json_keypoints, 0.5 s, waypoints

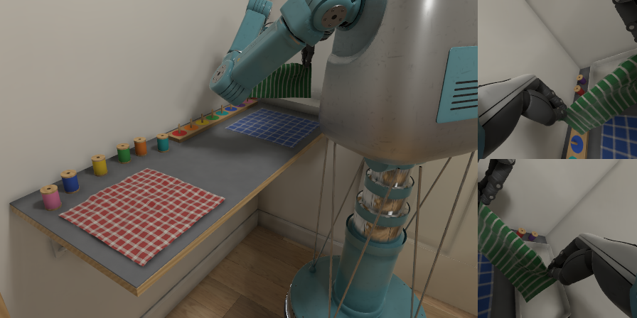R 480 9 182, 12 -1 -99, 98 -15 12, 0, tips 15 37 124, 21 45 124, 5 45 125. L 526 198 185, 11 -2 -99, -97 21 -11, 0, tips 15 -38 124, 22 -48 125, 4 -44 124. Base. Camera -620 702 461, 82 -33 -47, -36 -93 3
{"right": {"points": [466.4, 10.3, 301.3, 470.5, 10.3, 180.9, 490.1, 7.2, 183.2], "thumb": [14.6, 37.2, 123.7], "index": [21.1, 45.1, 123.8], "middle": [5.0, 45.4, 124.7]}, "left": {"points": [513.0, 200.3, 304.1, 516.6, 199.9, 183.7, 536.0, 195.7, 186.0], "thumb": [15.5, -37.9, 123.7], "index": [22.0, -48.1, 125.0], "middle": [4.0, -44.0, 124.0]}, "base": [0.0, 0.0, 0.000]}

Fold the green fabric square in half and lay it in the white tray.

{"right": {"points": [467.5, 9.4, 300.3, 471.6, 9.4, 179.9, 491.3, 6.3, 182.3], "thumb": [19.9, 71.9, 105.9], "index": [17.5, 23.4, 111.0], "middle": [5.0, 34.6, 118.2]}, "left": {"points": [513.7, 199.6, 302.8, 517.2, 199.2, 182.4, 536.8, 195.0, 184.7], "thumb": [20.3, -71.9, 105.8], "index": [17.2, -23.5, 111.1], "middle": [5.6, -34.2, 117.8]}, "base": [0.1, 0.0, 0.000]}
